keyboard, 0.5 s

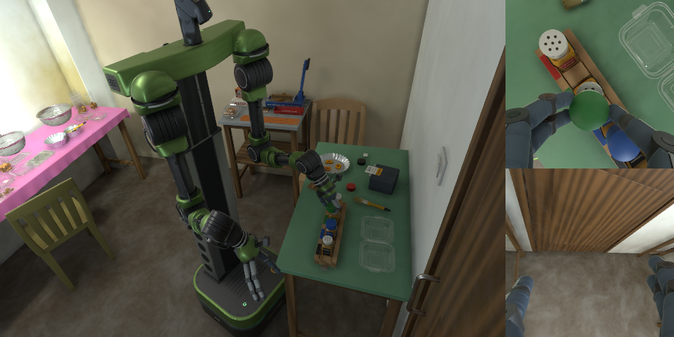R -50 850 550, 44 72 -54, -36 -41 -84, 126, tips 0 -75 146, 12 74 147, -12 74 147. L 218 954 947, 25 96 14, 50 0 -87, 37, tips 0 28 146, 12 -26 146, -12 -26 146. Base. Camera 1091, -7 61 79, 99 11 0

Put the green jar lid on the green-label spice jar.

L> d5 f20 w3 q1 x15
